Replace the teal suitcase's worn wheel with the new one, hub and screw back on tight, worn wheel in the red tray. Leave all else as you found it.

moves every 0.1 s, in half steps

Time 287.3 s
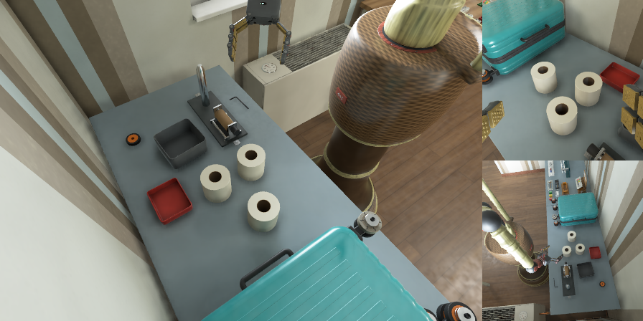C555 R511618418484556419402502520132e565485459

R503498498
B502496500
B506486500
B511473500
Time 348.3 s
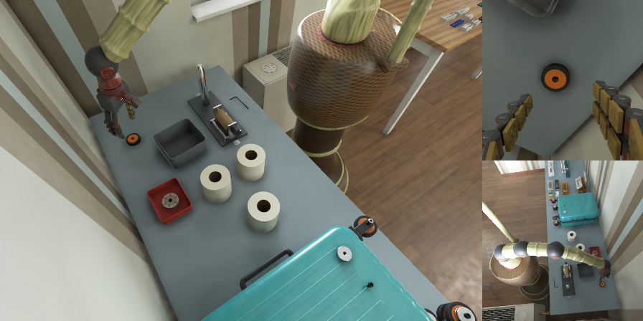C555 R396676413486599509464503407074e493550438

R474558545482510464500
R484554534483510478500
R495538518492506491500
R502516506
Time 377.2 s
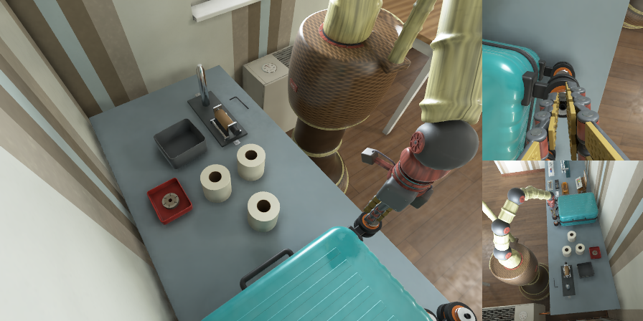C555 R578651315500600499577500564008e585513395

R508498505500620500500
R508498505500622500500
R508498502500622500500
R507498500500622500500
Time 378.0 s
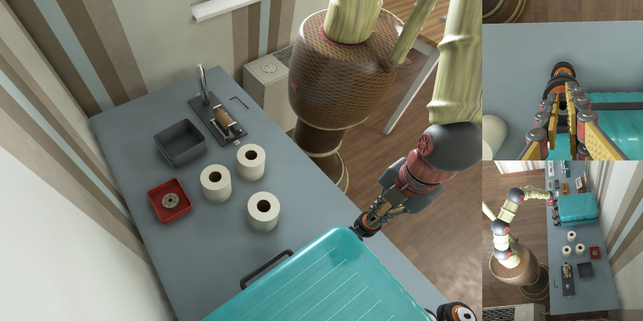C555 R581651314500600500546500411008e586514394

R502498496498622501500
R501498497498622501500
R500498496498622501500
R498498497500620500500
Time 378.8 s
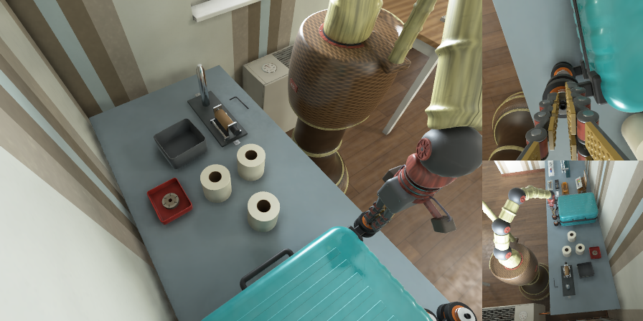C555 R580651311500600500404500473008e585515393

R499486503
R502484503500504500500
hold
hold
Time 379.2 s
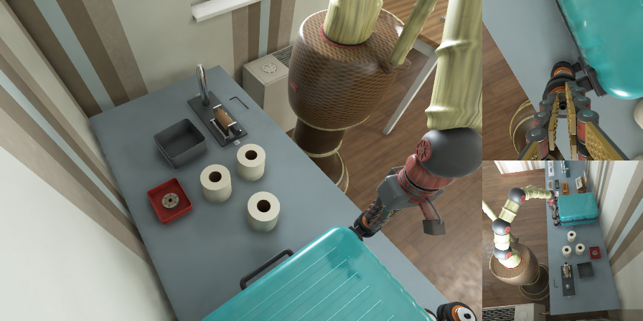C555 R580651311500600500401500484008e585515393

R502484503498500501510
R502484503500500500508
hold
hold
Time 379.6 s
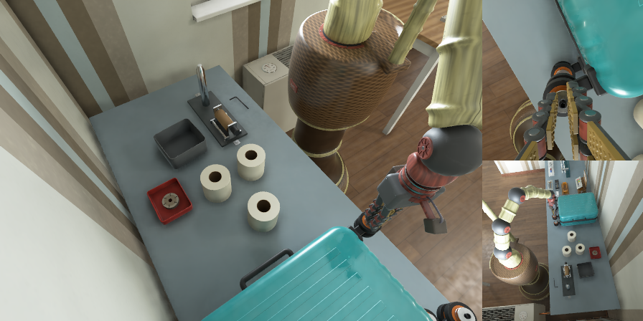C555 R580650312500600500401500484014e585514394

hold
hold
R501500502500472500500
R505498504500426500500
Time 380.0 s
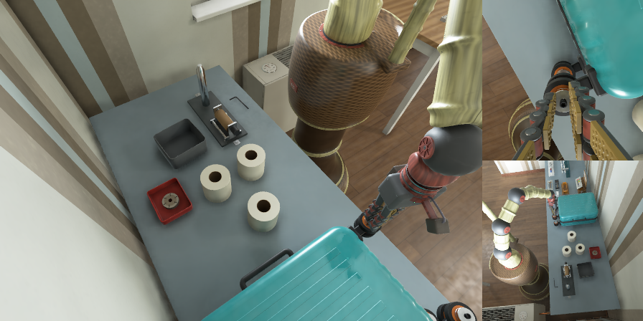C555 R580650311500600500403500477016e585514394

R507496507500392500500
R506496510500380500500
R506496510500378500500
R504498509500378500500
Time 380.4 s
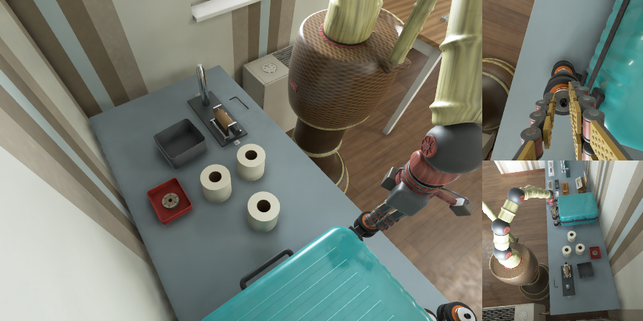C555 R581650313500600500452500412016e586514394

R503498508499378498500
R501496509499380498500
R498494508500380500500
R498496508500378500500
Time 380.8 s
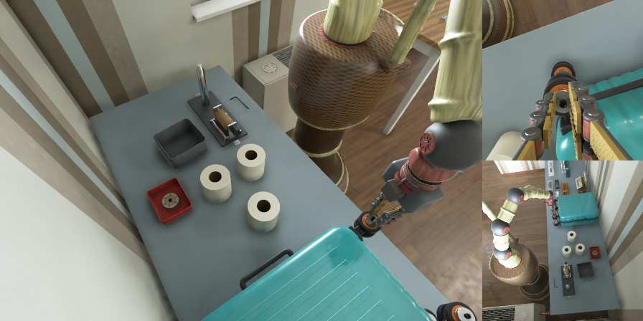C555 R581650314500600500538500408016e586513395

R497498507500378500500
R494496506500378500500
R494496506500378500500
R494498506500380500500
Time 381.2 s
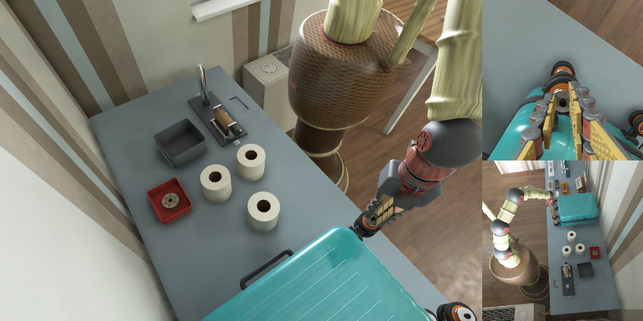C555 R580650315500600500596500473016e585513395

R495498503500380500500
R496496500500378500500
R496496500500378500500
R496498500500378500500
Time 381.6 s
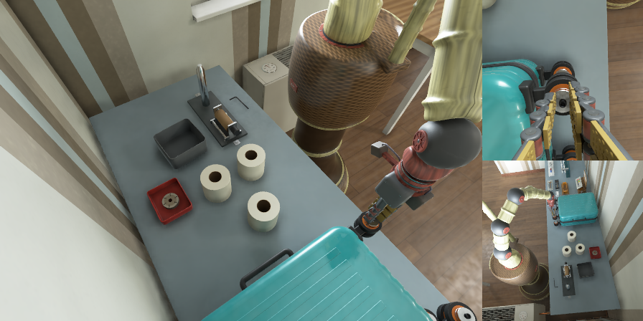C555 R578650314500600500582500558016e585513395

R496498498500378500500
R498498497500380500500
R500498496500380500500
R502498496500378500500
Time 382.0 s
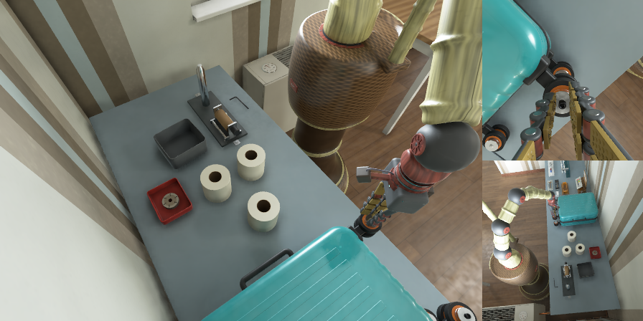C555 R578651313500600500506500600016e584514394

R504498495500378500500
R505498497499378498500
R504498500499378498484
R504496500500380500500
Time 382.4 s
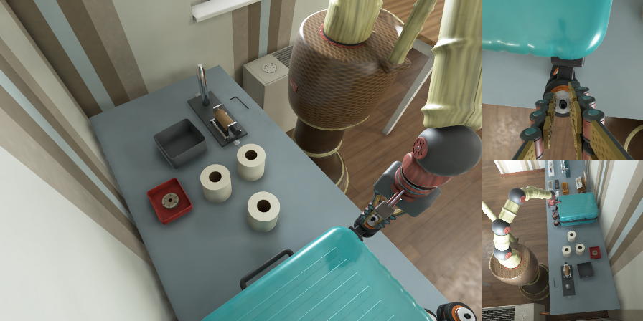C555 R578651312500600500426500567016e584515394

R504496500500406500500
R506496501500452500500
R502496503
hold
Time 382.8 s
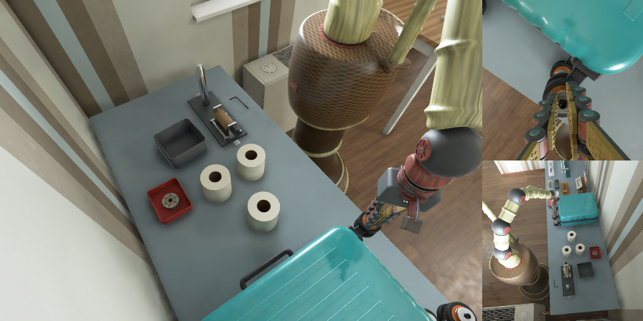C555 R579651312500600500404500529009e585515393

hold
hold
hold
R498496504498550501500
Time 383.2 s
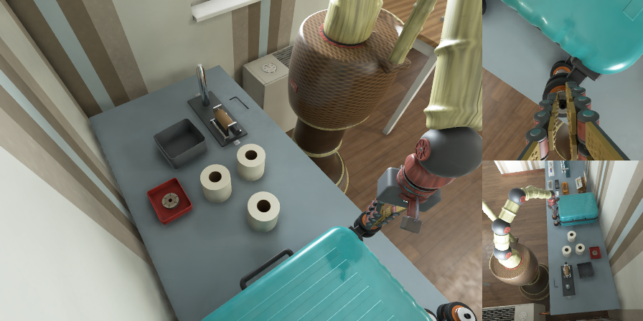C555 R579651312500600500404500530008e585515393

R496496505498598501500
R495496508500618500500
R495496508500620500500
R498496508500620500500
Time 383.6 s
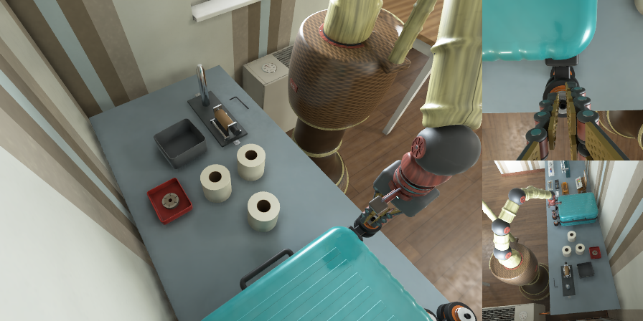C555 R578651312500600500454500589008e584515394

R499496510501620502500
R501496509501620502500
R502496511501620502500
R504496509500620500500
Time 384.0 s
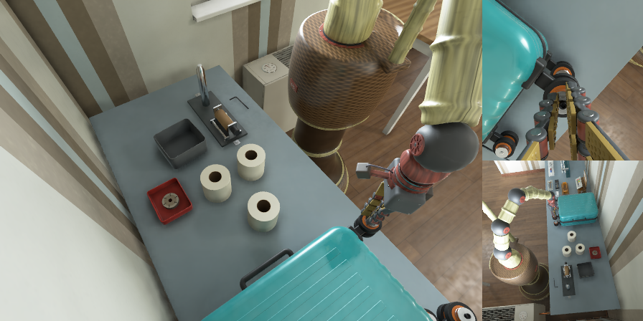C555 R578651314500600500540500592008e584514395

R505496508500620500500
R505494508501620502500
R506494506501620502500
R508494505500622500500
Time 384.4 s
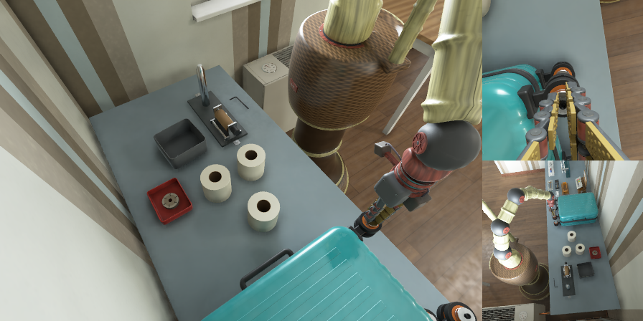C555 R579651315500600500596500527008e585514395

R507494503500622500500
R507494503500620500500
R506494501498620501500
R506494498498620501500
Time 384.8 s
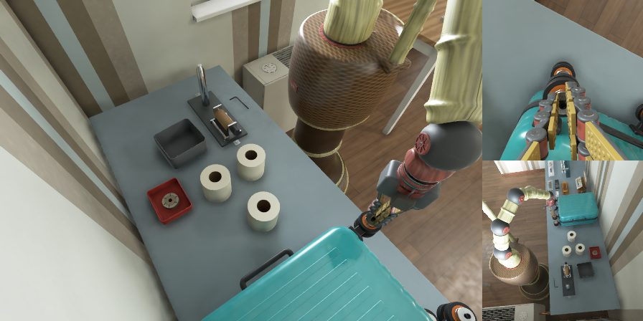C555 R580651314500600500582500442008e586514395

R506494498500620500500
R503494498500620500500
R503494498498620501500
R501494497498620501500
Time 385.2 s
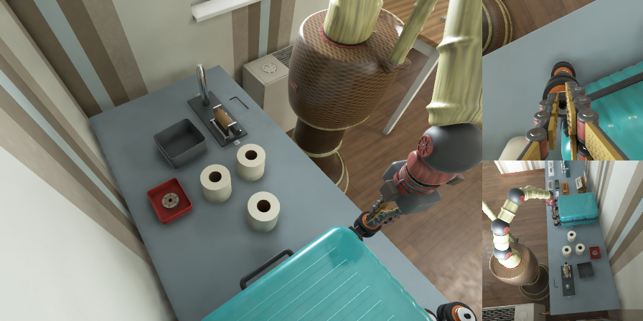C555 R581652313500600500507500400008e586514394

R501494497500620500500
R498494497500620500500
R496494498499620503500
R496494498499622503500
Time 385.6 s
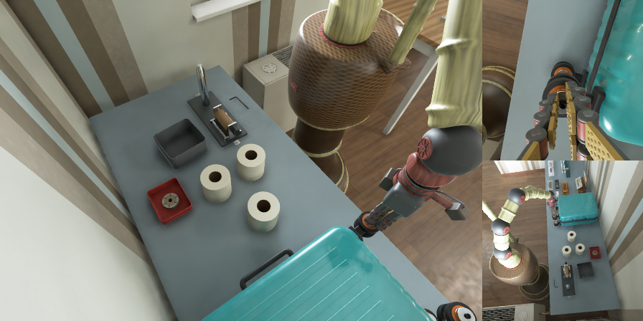C555 R580652312500600500427500431008e585515394

R496494500501614502510
R497494502500576500507
R499494503498536501500
R499494503499512503500
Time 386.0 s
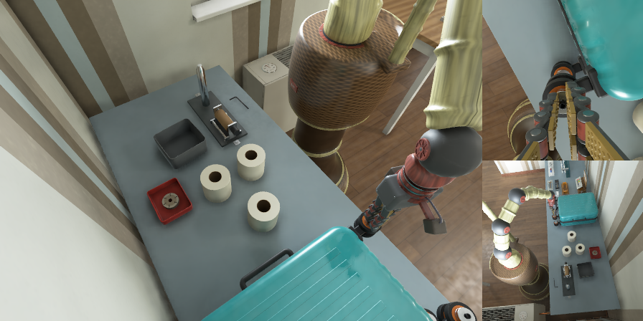C555 R580652312500600500402500483008e585515394

hold
R501494502500500500500
hold
R502498503
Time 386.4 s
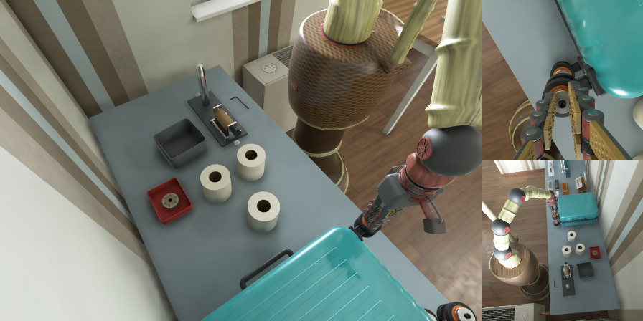C555 R579651312500600500401500484015e585515394

hold
hold
hold
R503494505500450500500
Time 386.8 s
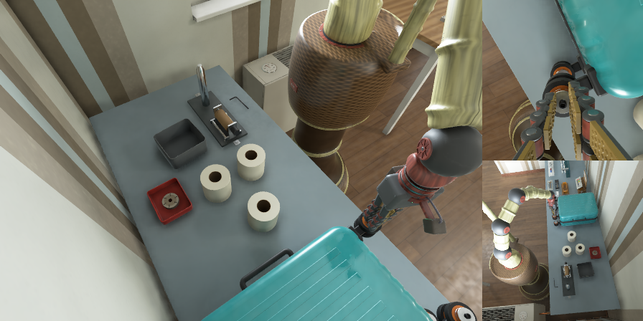C555 R580651312500600500402500480015e585515394

R506492506500400500500
R507492507500380500500
R507494507500380500500
R505496508500378500500
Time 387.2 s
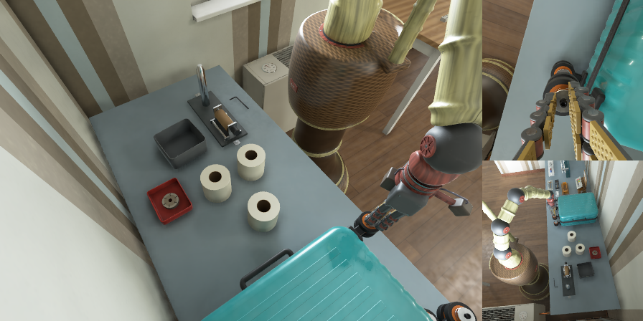C555 R581651313500600500452500412015e586514394

R503496508500378500500
R501496509500378500500
R501496509502380499500
R499496510502380499500
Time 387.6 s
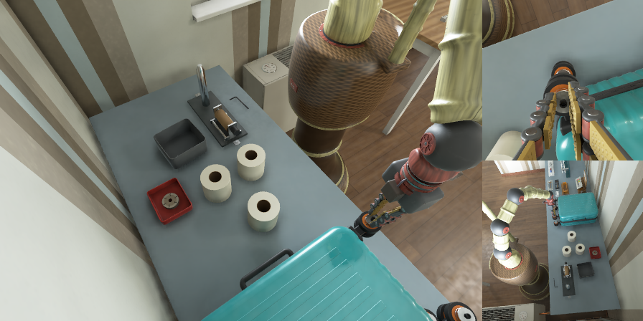C555 R581651314500600500538500408015e586514395

R498496508499378498500
R495496508499378498500
R494496506500378500500
R495496503500380500500
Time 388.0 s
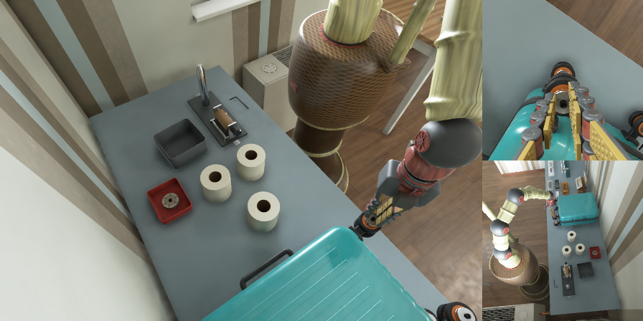C555 R580651315500600500596500473015e585513396

R495496503500380500500
R494496502500378500500
R494496502500378500500
R496496500500378500500
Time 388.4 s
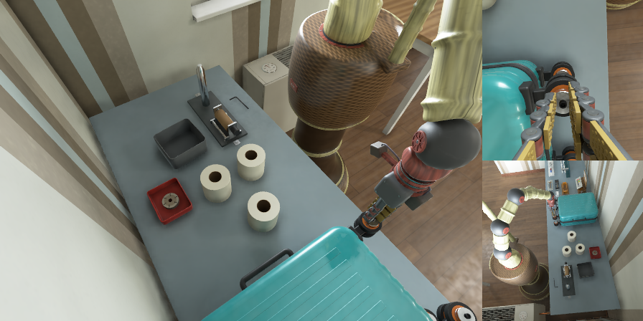C555 R578651315500600500582500558015e585514395

R496496498500378500500
R498498497500380500500
R501500497500380500500
R501500497499378498500
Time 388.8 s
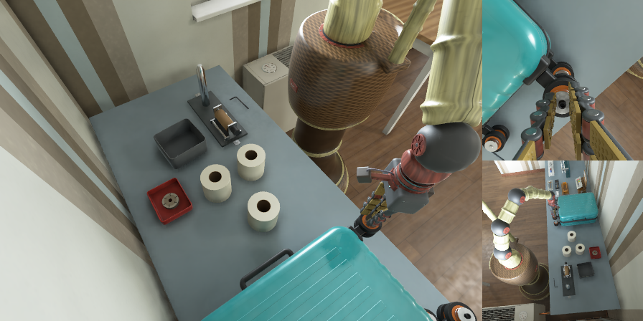C555 R578651313500600500506500600015e584514395

R502498496499378498500
R502498496500378500500
R505496497498378501484
R506496498499380498500
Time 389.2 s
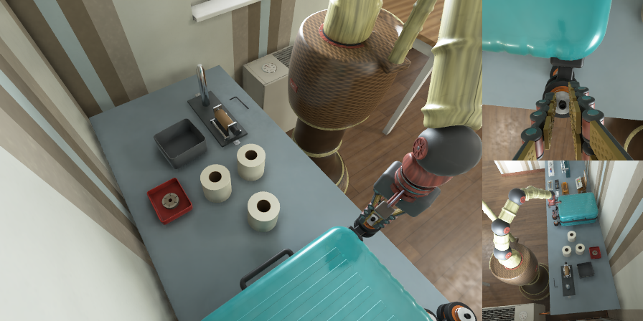C555 R578651312500600500426500567015e585515394

R507496500500388500500
R504496502500428500500
hold
R501496502500496500500
